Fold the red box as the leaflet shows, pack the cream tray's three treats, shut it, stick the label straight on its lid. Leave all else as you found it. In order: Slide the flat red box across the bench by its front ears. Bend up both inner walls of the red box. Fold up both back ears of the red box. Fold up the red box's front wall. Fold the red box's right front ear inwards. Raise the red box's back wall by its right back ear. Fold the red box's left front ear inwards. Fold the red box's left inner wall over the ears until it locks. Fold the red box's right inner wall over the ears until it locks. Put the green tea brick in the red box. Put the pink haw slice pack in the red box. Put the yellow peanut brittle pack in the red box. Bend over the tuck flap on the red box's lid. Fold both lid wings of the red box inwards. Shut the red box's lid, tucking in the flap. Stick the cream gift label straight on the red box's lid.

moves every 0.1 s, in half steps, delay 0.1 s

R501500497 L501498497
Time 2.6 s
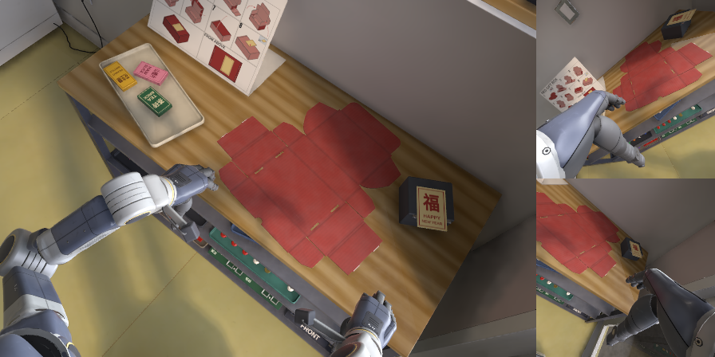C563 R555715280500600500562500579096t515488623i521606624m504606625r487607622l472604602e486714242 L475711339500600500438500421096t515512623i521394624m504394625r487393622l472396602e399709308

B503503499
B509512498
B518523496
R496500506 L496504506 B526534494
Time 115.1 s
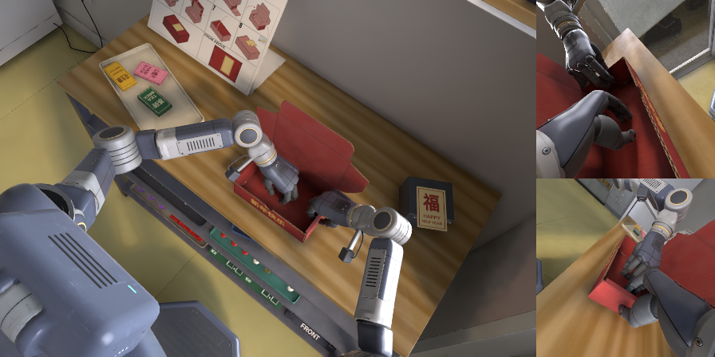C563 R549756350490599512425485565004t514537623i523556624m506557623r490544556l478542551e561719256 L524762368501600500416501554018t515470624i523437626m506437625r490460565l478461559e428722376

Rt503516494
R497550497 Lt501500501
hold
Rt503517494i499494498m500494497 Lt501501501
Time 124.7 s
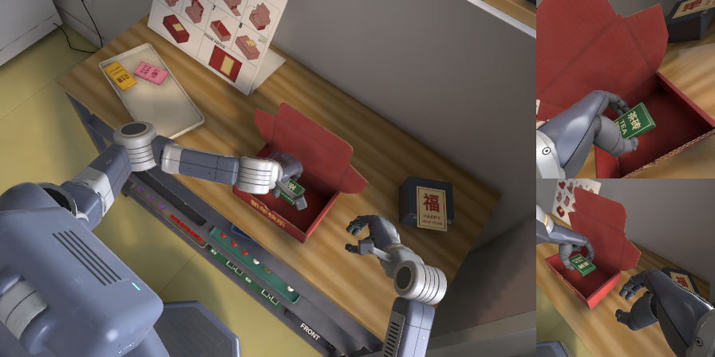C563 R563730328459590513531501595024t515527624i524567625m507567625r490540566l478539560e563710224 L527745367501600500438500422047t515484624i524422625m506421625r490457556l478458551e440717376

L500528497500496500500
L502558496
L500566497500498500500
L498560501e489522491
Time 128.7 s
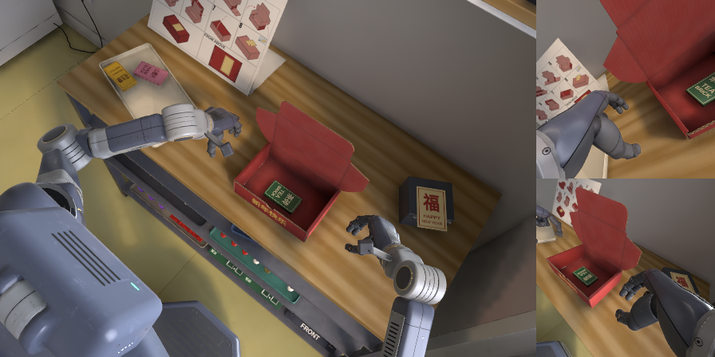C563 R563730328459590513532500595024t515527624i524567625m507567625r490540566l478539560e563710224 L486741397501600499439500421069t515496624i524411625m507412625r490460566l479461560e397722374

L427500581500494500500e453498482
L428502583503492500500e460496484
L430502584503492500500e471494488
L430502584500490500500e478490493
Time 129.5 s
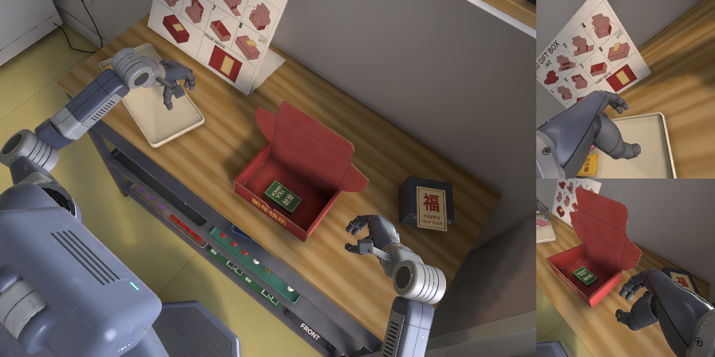C563 R563730328459590513532501595024t515527624i524567625m507567625r490540566l478539560e563710224 L455742434501600499447500415069t515496624i524411625m507412625r490460566l479461560e381719369

L431502583503490500500e499480511
L431502583500492500500e506478516
L431504583500492500500e511476519
L436510579503490500500e515476521
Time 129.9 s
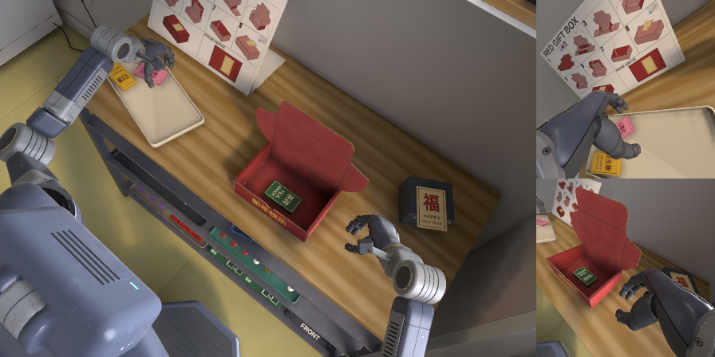C563 R563730328459590513532501595024t515527624i524567625m507567625r490540566l478539560e563710224 L440743453501600499453500412069t515496624i524411625m507412625r490460566l479461560e381714371

L451538560503492500500
L469564537
L485550516
L496518501
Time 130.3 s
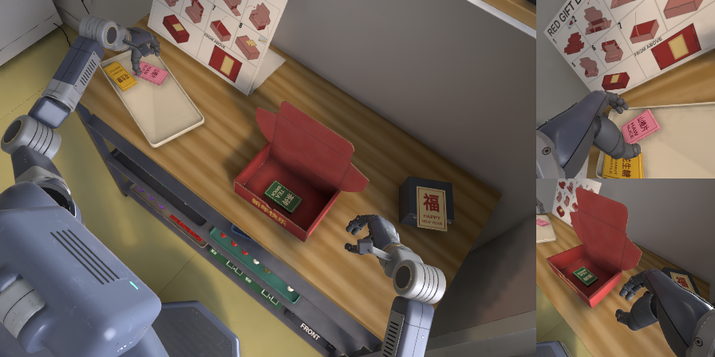C563 R563730328459590513532501595024t515527624i524567625m507567625r490540566l478539560e563710224 L429751466501600499457500410069t515496624i524411625m507412625r490460566l479461560e384713374

hold
hold
hold
hold
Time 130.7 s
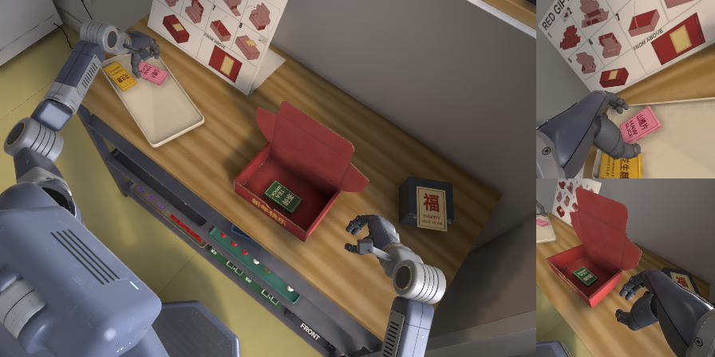C563 R563730328459590513531501595024t515527624i524567625m507567625r490540566l478539560e563710224 L428753467501600500457500409069t515496624i524411625m507412625r490460566l479461560e385714373

L502498499
hold
L500496497
hold
L500498497
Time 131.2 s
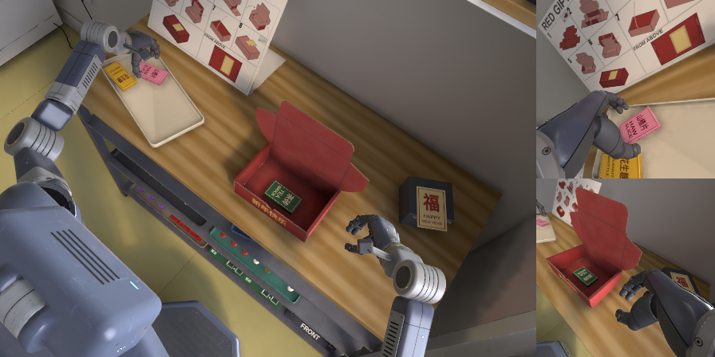C563 R563730328459590513531501595024t515527624i524567625m507567625r490540566l478539560e563710224 L429753467501600500457500409069t515496624i524411625m507412625r490460566l479461560e385714373

hold
L502508499500498500500
L500524500500496500500
L500534500
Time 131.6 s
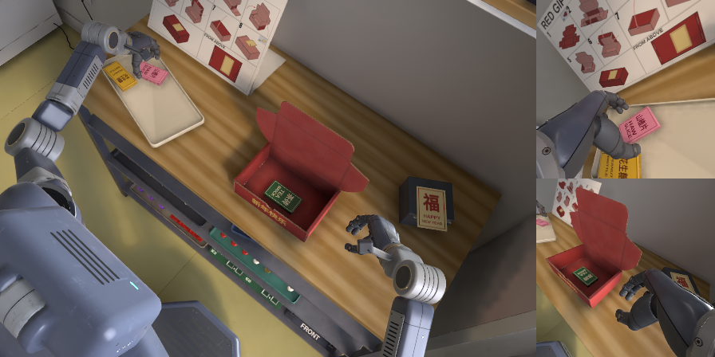C563 R563730328459590513531501595024t515527624i524567625m507567625r490540566l478539560e563710224 L429755467501600500458500409069t515496624i524411625m507412625r490460566l479461560e385714373

L500534500
L499524498
L500510497501500502500
hold
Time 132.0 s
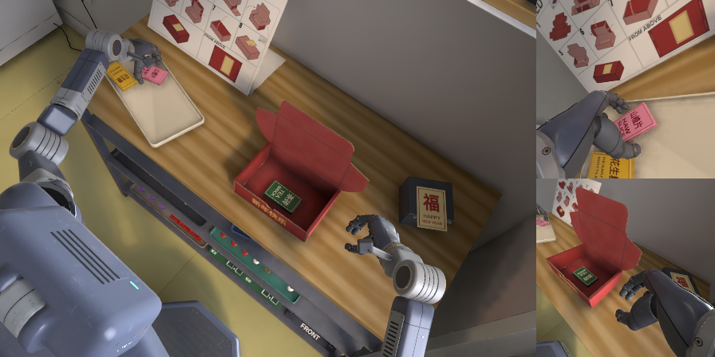C563 R563730328459590513531501595024t515527624i524567625m507567625r490540566l478539560e563710224 L429761467501600500459500409069t515496624i524411625m507412625r490460566l479461560e387717373

L500498497
hold
Lt500491500i500508500m500508500
Lt500487500i500512500m500512500
Lt500488500i500511500m500512500
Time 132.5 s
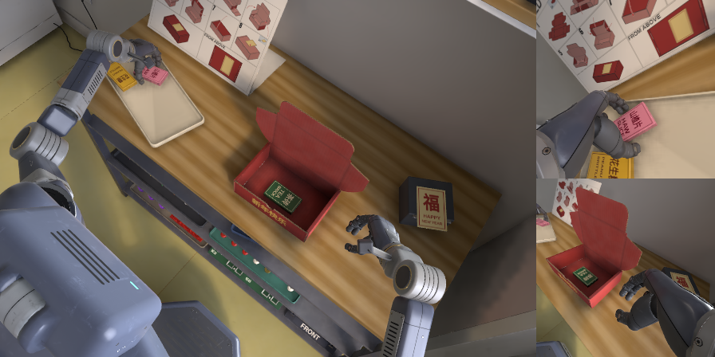C563 R563730328459590513531501595024t515527624i524567625m507567625r490540566l478539560e563710224 L429761467500600500459500409061t515492624i524415626m507415625r490460566l479461560e387717372

Lt500498500i500501500m500501500
Lt501494500i500502500m500502500r500500499l500500499
Lt501489499i500504499m500504499r500500497l500500497
Lt501487498i500506499m500506499
Lt500487498i499507499m499508499r500500497
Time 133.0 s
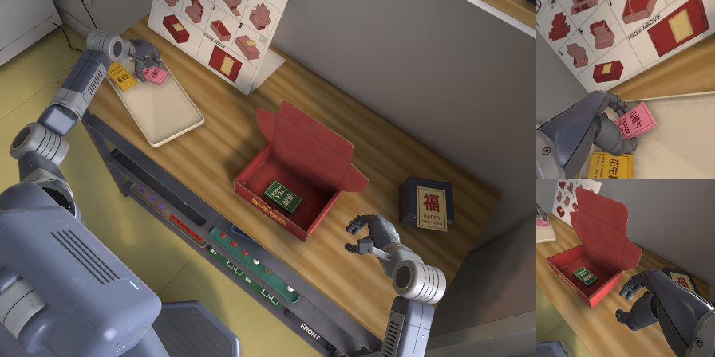C563 R563730328459590513531501595024t515527624i524567625m507567625r490540566l478539560e563710224 L429761467500600500459500409047t515484625i524421625m507421625r490460565l479461558e387717372

Li499507499r500500497l501500498
Ll501499498
Lr500500497l501499498
L500474497m500507498r500500497l500500498
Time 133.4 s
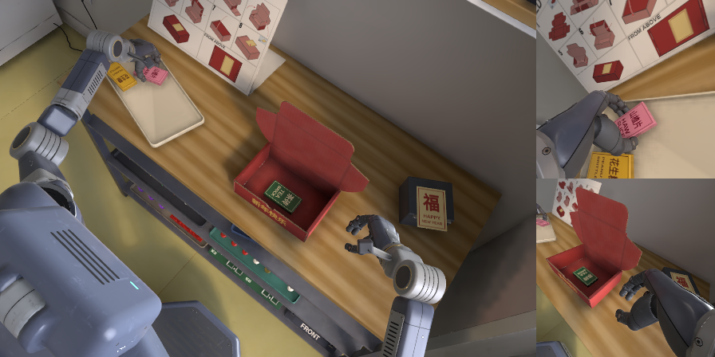C563 R563730328459590513531501595024t515527624i524567625m507567625r490540566l478539560e563710224 L429761467500600500459500409045t515483624i523422625m506422625r490460561l479460555e387717372

L503430495e489468512
L518412474500502500500r500499497l500500498
L540432445500506500500
L558460424500508500500
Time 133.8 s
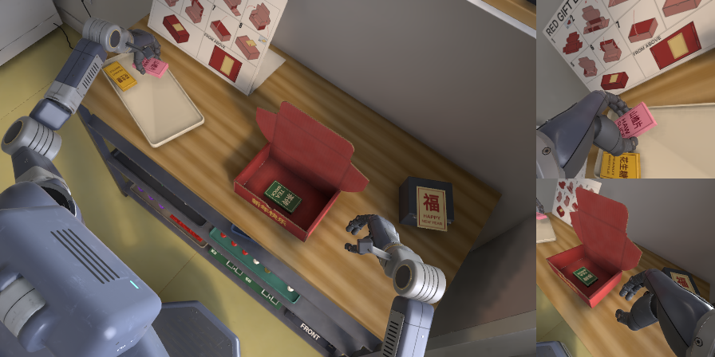C563 R563730328459590513531501595024t515527624i524567625m507567625r490540566l478539560e563710224 L432748464500600500458500409045t515483624i523422625m506423625r491460558l479460553e384713373

L566478417499508498500r499499499l500499499e488516486
L569488414499508498500e492514488
L568492413498510501500
L568490413498510501500r500498499l500499499
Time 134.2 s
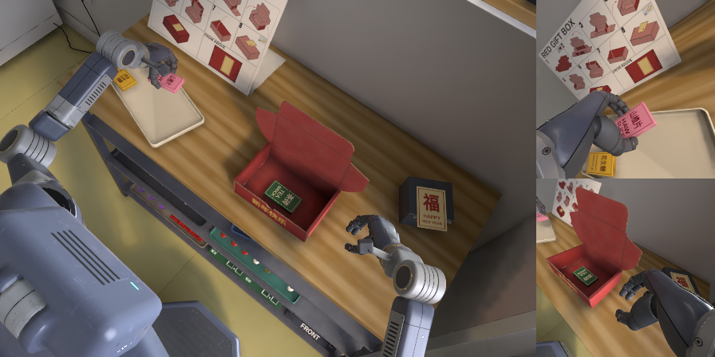C563 R563730328459590513531501595024t515527624i524567625m507567625r490540566l478539560e563710224 L446744446500600500452500412045t515483624i523422625m506423625r490459557l478459552e381716370

L568490413499508498500
L568490413499508498500e513508502
L568490413500510500500e515502508
L567490416500510500500e525502513
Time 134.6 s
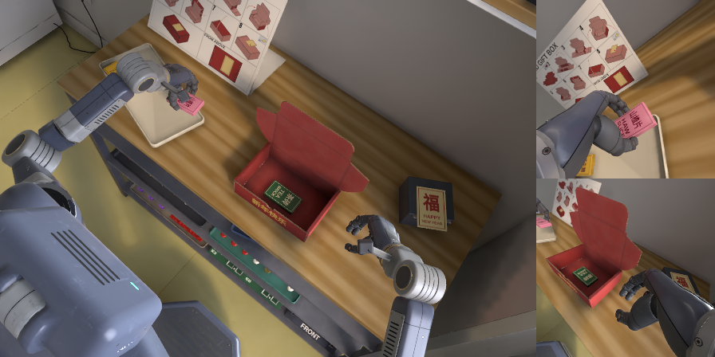C563 R563730328459590513531501595024t515527624i524567625m507567625r490540566l478539560e563710224 L461742427500600500447500415045t515483624i523422625m506423625r490457556l478458551e383720369

L569490414497510500500e531504515
L570490416498508501500e538500520
L572492417500506500500e548498522
L575494422500504500500e558498524
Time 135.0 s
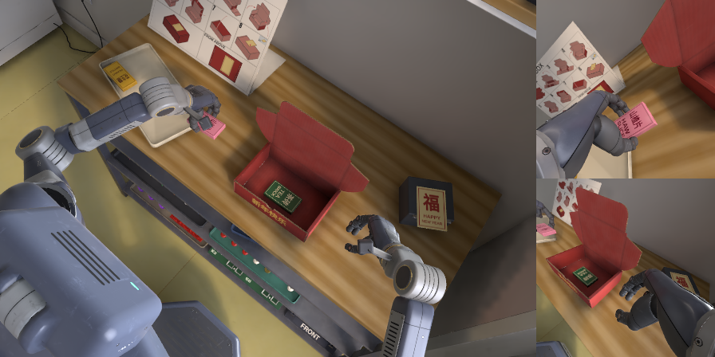C563 R563730328459590513531501595024t515527624i524567625m507567625r490540566l478539560e563710224 L477740409500600500441500419045t515483624i523422625m506423625r490457556l478458551e389720372

L578498425e570496527
L581498428e577492526
L583498431e586490521
L585498433e592488516
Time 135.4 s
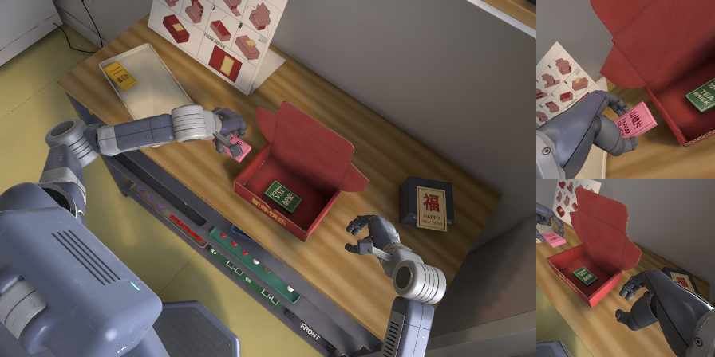C563 R563730328459590513531501595024t515527624i524567625m507567625r490540566l478539560e563710224 L494740393500600500440500420045t515483624i523422625m506423625r490457556l478458551e403719377

L585500433e596488510
L585498433e598486503
L585498433e598486495
L580506437e593488486
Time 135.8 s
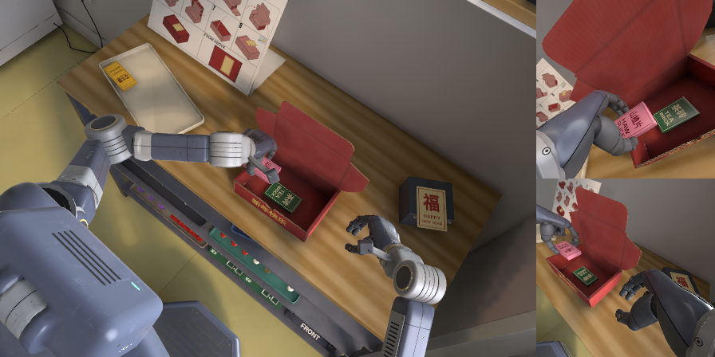C563 R563730328459590513531501595024t515527624i524567625m507567625r490540566l478539560e563710224 L513740378500600500440500420045t515483624i523422625m506423625r490457556l478458551e424716380

L572520443e578496480
L551522459
L521512482
Lt499487498i500506500
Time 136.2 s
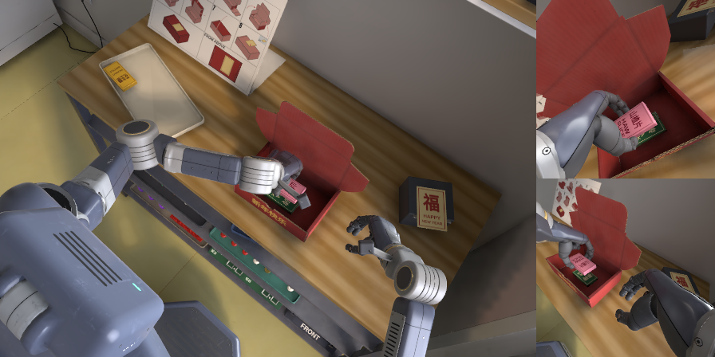C563 R563730328459590513531501595024t515527624i524567625m507567625r490540566l478539560e563710224 L527744367499600500440500420045t515483624i523422625m506423625r490457556l478458551e441715376

hold
hold
hold
hold
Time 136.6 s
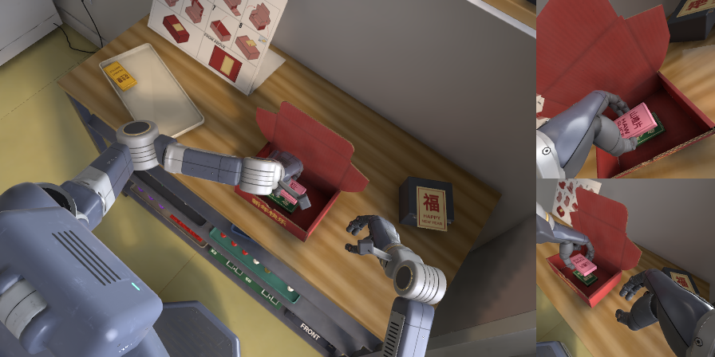C563 R563730328459590513531500595024t515527624i524567625m507567625r490540566l478539560e563710224 L527744368500600500440500420045t514483624i524422626m506422625r490457556l478458551e442715376

L496498501
hold
hold
hold
L498524501
